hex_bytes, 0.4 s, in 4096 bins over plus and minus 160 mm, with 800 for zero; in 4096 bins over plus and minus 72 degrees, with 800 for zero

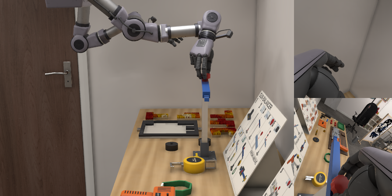R 216 311 1700, 0 100 1, -47 0 -88, 33, tips 15 22 124, 23 71 125, 5 70 126, -12 43 56, -28 40 51. L 149 236 2259, 79 58 -19, -38 22 -90, 96, tips 15 12 123, 26 -105 124, 5 -106 125, -16 -106 122, -40 -102 103. Base. Camera 650, -1 23 97, 100 3 0

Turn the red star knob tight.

8057F18068087FC3A69DB7F37BE80980283180580083B80A800800800800800800800800800800800800000800800800800800800800800800800800800800800800800800800
